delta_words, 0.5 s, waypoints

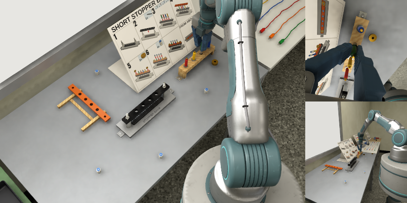R 208 1093 1028, 0 100 0, 72 0 -69, 12. Camera 1187, 0 82 57, 100 0 0

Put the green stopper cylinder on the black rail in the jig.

R left 63 up 57 near 20 tipnear 1 tipright 1 close 12
